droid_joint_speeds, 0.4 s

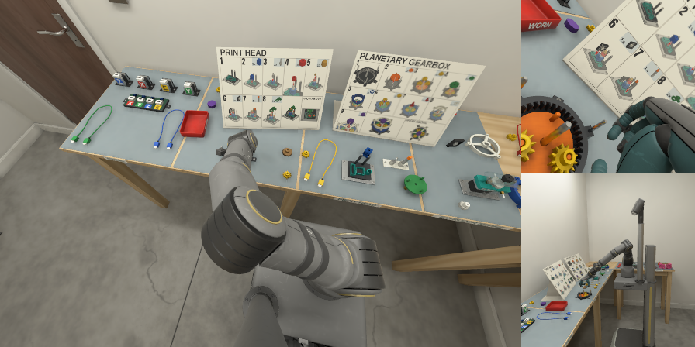R joints -100 46 -60 114 30 14 25, 418 299 67, 6 -2 -100, 99 9 5, 15, tips 14 20 90, 14 59 92, 6 36 62. Torso joints 594. Base. Camera 1 173 685, 46 9 -89, 19 -98 0

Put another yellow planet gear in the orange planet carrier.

[1.40, -0.78, 1.09, 0.39, -0.50, -0.58, -0.78, 0.81, 0.000, 0.000, 0.000, 0.000, 0.000, 0.000, 0.000, 0.000, 0.000, 0.000, 0.000, 0.000, 0.000]
